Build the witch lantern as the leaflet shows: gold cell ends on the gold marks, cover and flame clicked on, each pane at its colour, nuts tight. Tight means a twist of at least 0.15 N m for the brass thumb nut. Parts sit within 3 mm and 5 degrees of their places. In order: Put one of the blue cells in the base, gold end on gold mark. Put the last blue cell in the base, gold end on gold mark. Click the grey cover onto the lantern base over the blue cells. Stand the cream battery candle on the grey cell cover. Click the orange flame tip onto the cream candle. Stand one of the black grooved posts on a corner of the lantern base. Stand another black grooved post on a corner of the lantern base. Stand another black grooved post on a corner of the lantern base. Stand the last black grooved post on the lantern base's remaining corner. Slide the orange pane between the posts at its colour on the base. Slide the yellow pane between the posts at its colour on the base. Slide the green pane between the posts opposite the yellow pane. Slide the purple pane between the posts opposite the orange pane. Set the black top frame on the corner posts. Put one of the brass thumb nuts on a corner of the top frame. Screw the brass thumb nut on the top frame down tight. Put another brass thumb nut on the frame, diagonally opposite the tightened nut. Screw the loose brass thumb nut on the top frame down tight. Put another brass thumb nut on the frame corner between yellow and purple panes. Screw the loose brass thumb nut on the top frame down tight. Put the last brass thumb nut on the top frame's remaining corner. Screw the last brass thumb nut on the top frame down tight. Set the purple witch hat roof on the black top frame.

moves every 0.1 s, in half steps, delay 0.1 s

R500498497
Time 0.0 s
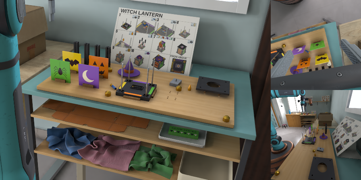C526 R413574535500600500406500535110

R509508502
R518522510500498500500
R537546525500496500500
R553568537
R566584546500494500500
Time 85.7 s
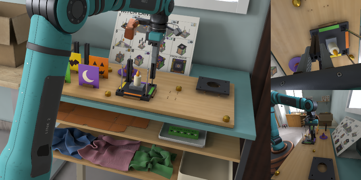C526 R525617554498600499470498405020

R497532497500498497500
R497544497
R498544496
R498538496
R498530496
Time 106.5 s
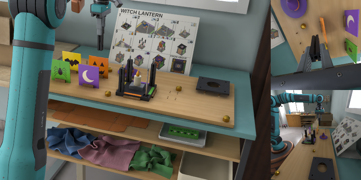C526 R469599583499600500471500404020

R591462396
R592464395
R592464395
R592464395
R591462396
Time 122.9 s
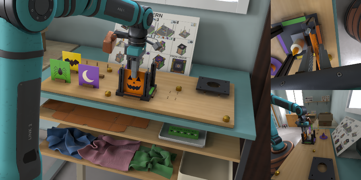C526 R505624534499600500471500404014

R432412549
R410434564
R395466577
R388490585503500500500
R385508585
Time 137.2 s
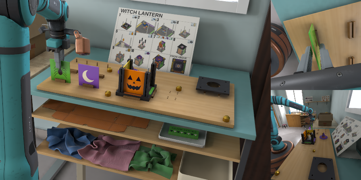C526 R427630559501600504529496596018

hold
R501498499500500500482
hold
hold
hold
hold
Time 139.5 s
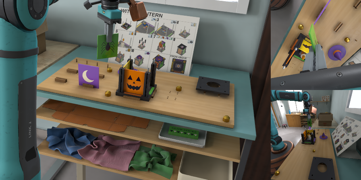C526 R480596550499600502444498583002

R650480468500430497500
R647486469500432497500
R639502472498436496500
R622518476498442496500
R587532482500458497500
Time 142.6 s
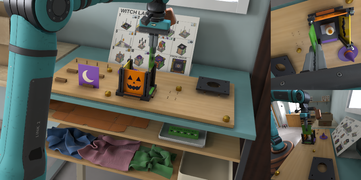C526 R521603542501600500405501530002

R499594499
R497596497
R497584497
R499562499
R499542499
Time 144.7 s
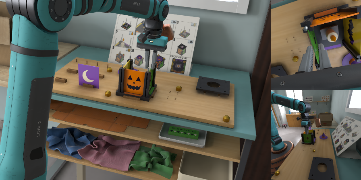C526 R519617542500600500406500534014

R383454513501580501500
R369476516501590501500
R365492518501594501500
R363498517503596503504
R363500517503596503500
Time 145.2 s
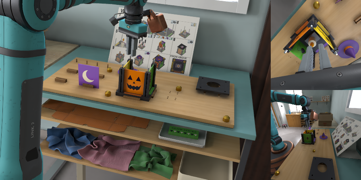C526 R498607545500600501436499577014

R363504517503596503500
R365514518503596503500
R371524518503592503500
R386538513503580503500
R407550510501566501500
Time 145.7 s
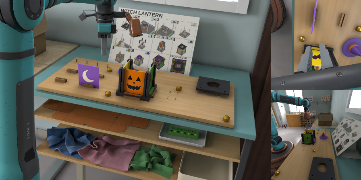C526 R471609549501600503498497600018

R438554506501544501500
R465548503501526501500
R486532501
hold
R499504499
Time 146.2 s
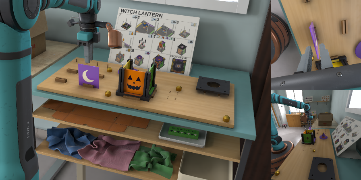C526 R458619550501600504529496596018

hold
hold
R500512497
R498528496
R498542496
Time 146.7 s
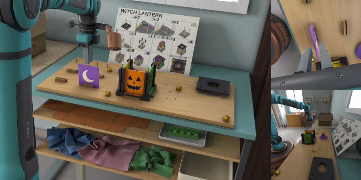C526 R458621550501600504529496596018

R499548499
R500542497
R500534497
R500518497
R500508497
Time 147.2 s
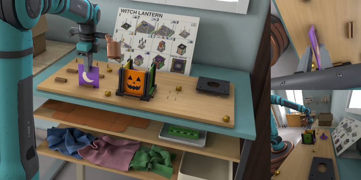C526 R458629550501600504529496596018

hold
hold
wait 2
R500498500501500499482
hold
hold
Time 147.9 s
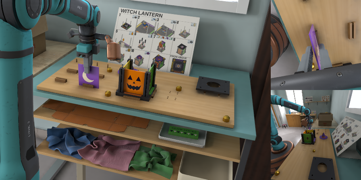C526 R458630550501600504529496596006

R500498497
hold
hold
hold
hold
R501498499
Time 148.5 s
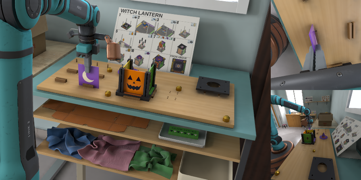C526 R458630550502600505529495596002

hold
hold
R503476497
R504452498500496500500
R514422499500478500500
R526406502499454501500
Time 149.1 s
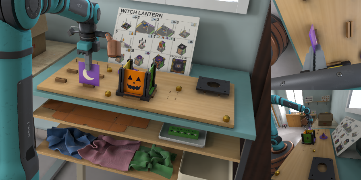C526 R458626550502600504528495596002

R544406505499426501500
R556416507497406500500
R566432508499394499500
R570444509499386499500
R573452506500382500500
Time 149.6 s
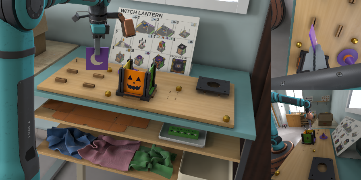C526 R468610552499600503473497596002

R574456508499380499500
R574460508500380497500
R574460508500380497500
R574460508501378499500
R574460508501378499500
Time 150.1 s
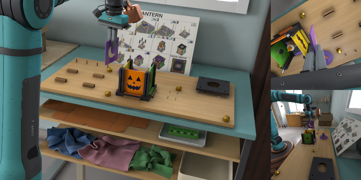C526 R482601554498600501410498544002

R575460509501378499500
R575460509500378497500
R575460509500378497500
R575464509500378497500
R575470509501378499500
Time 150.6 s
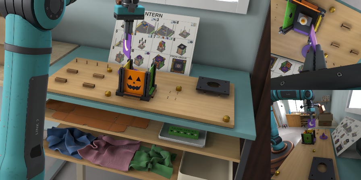C526 R498594556499600500408499461002

R574482508501378499500
R567506507500390500500
R556528507500408500500
R537542504500438500500
R520542502501464499500
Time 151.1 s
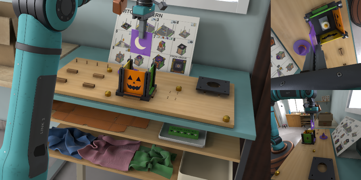C526 R511594558499600500461500408002

R507528498
hold
hold
hold
R499498499
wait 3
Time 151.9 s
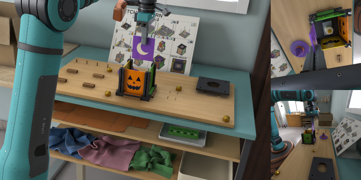C526 R513599558500600501471501404002

R497496500
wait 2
R497506497
R497514497499502499500
R497518497
R499518499
hold
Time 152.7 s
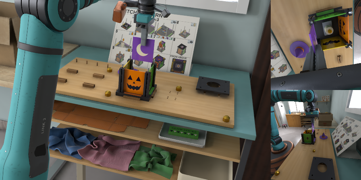C526 R513601558500600500470500405002

hold
hold
hold
R499520499
R499546499
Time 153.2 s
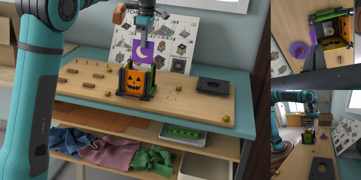C526 R513603558500600500470500405002

R499578499
R499596499
R499596499
R499584499
R499562499
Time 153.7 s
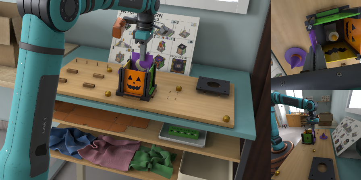C526 R513619558500600500470500405002

R499542499
R499524499
hold
hold
R499500499500500500500
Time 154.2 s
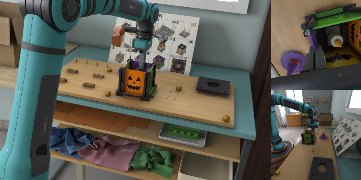C526 R513626558500600500470500405002

hold
hold
R499500499500500500512
hold
hold
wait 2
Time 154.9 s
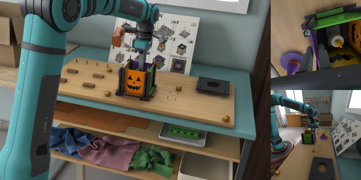C526 R513627558500600500470500405014

hold
R500474497
R503450497
R517418496
R537402495
R569416492
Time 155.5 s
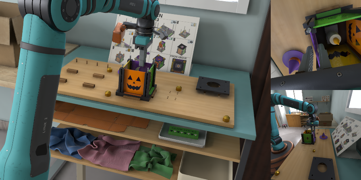C526 R514620558500600500470500405014

R599442489
R620484487
R630514485
R630538485
R627548485499498499540
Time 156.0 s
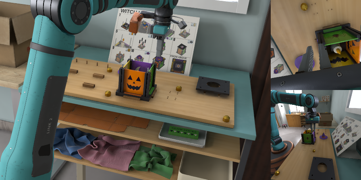C526 R532611556499600500470500405014

R624554485499498499540
R624556485500498497535
R624556485501500499500
R623556487
R623556487
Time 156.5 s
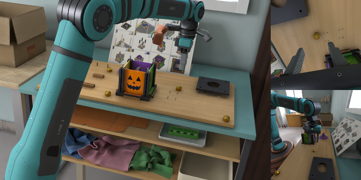C526 R558622554500600500471500404055

R623556487
R616552489
R604546489
R582534490
R559524491
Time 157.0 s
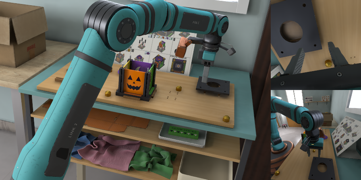C526 R582633552499600500471500404055

R532514494
R517504496
hold
hold
hold
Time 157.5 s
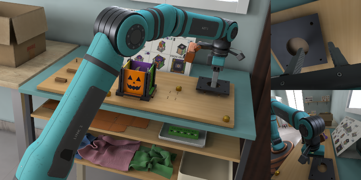C526 R590637551500600500471500404055

hold
R497514500
R497530500
R497540500499500499500
R499538499
R499524499
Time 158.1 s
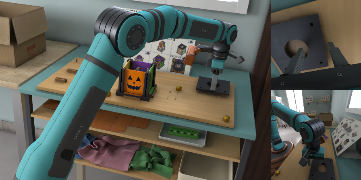C526 R591641551500600500471500404055

hold
hold
hold
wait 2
R499496499500500500460
R497496500500500500460
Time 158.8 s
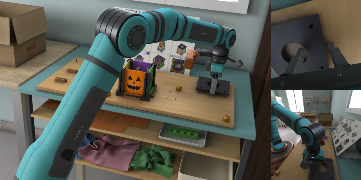C526 R591644551500600499471500404055

R497496500500500500460
R497496500500500500490
R499496499500500500490
R499496499500500500490
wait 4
R496474499
R491450498
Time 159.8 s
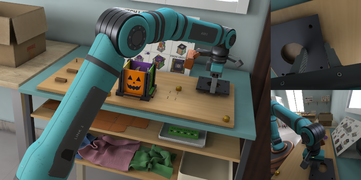C526 R591644551500600499471499404039

R473420494
R450400490
R423398484
R403404479
R387422476
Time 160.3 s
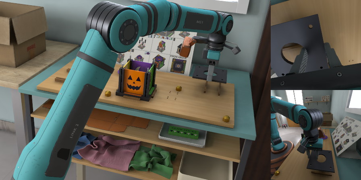C526 R583629550500600499471499404039

R378434476
R373442474
R370448474
R368450473
R368452473
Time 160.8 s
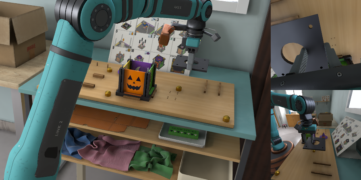C526 R558616545501600499471499404039

R367452474
R367454474
R367454474
R367456471
R365462470
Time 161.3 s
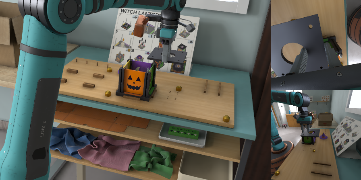C526 R532608539501600499471499404039

R367474471
R378498476
R400522480
R431538486
R461542492
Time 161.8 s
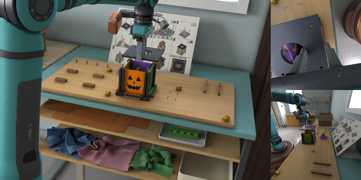C526 R508606534501600499471499404039

R484530497
hold
R497502497
hold
hold
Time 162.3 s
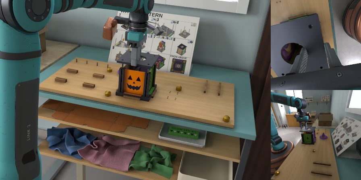C526 R505612534500600499471499404039

hold
R500504500
R500512500501500499500
R500518500
R499518499
hold
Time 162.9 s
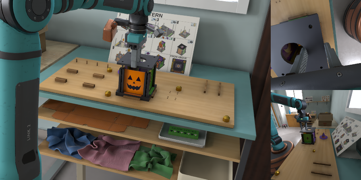C526 R505614534501600499470500405039

hold
hold
hold
R499506499
R499514499
R499518499
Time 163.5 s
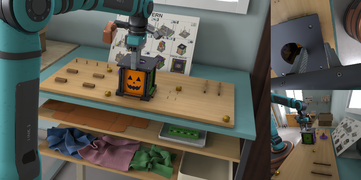C526 R505616534501600499470500404039

R499516499
R499510499
hold
hold
hold
R499498499
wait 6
R499496499
R499496499500500500512
